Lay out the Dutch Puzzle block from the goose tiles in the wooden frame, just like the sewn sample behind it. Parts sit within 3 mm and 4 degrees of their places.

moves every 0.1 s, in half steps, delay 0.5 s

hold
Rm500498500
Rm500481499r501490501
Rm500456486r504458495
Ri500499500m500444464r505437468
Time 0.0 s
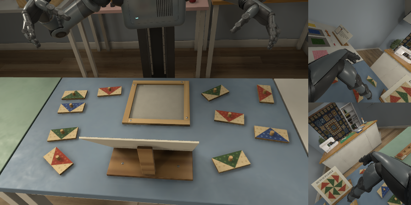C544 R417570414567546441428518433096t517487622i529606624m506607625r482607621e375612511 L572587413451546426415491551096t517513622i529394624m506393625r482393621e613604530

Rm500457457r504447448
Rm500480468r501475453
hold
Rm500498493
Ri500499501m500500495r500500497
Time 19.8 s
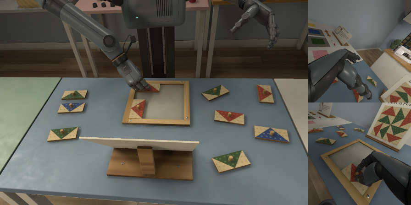C544 R481648432541588523531510405000t518536624i525560625m506544568r487541561e391543457 L572587413451546426415491551096t517513622i529394624m506397625r482395621e613604530

Lm500502494r500500490
Lr500500496
Rt500502500i500497499 L506512496504500498500t500495502i499510502r500500498
R500502500t500499500i500499500 L514536490510498496500t500489502i498516502
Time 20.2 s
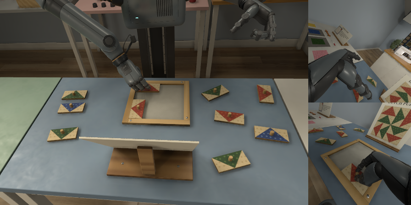C544 R481648432541588523531510405000t518536624i525560625m506544568r487541561e391543457 L572587413451546426415491551072t517513622i529395624m506454581r487460579e613604530

Ri500501500 L524560486516496494500i499515501
R500502500t500498500i500502500 L532576484522496492500t500489501i499511500
R498486500500502500500t500497500i500503500 L536584488524496490500t500489500i499510500
R496462496500506500500t500496500i500503500 L540588494524494488500t500490500i499511500
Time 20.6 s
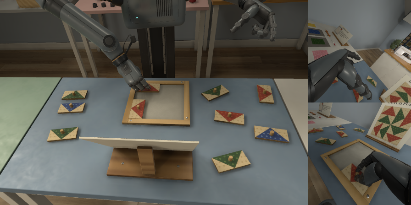C544 R481648432541588523531510405000t518536624i525560625m506544568r487541561e391543457 L572588412451547427415491551069t517512622i529397624m506456575r487460567e613604530

R484448482500516500500t500491500i501507500m500500503r500499502 L540588502524494488500t500490500i499511500
R468450462500528500500t500491500m500500504r500499504 L542586506526494488500t500490500i499511500
R455462446500536500500m500500505r500499504e468498544 L544584510524496486500t500491500i500506500
R449480437500538500500t499497500i500501500m500500504r500500503e458528536 L544584516524496486500t500493500i500506500
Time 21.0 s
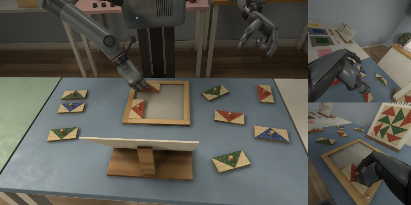C544 R481647432541588523531510405002t517534624i525562626m506544568r487541561e391542458 L579604409456560433413489547046t517498624i527415625m506456575r487460567e614601530

R445492437500538500500r500500502e466528526 L542580520524496486500t500492500i500504500
R443496437500538500500 L542574522522496486500t500495500i500502500
R441496441500538500500 L536560520516496490500t500493499i499510498m500500499r500500499
R435492451500538500500 L526538516510498494500t500498500i500501500r500500501
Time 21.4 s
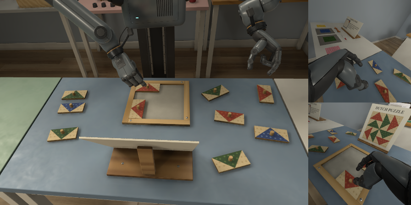C544 R475637424544588514512510401014t517525624i525569626m506544572r487540565e387537466 L588624411465575444410489542028t517486624i526428625m506456575r487460567e616597531

R428486463500538500500 L514522510508500496500t500496499i500503499r500500501
R422482475500538500500 L506510506504500496500t500498500i501496501
R420480487500538500500 L504504504
R420478499500538500500 L502502502m500500501r500500499
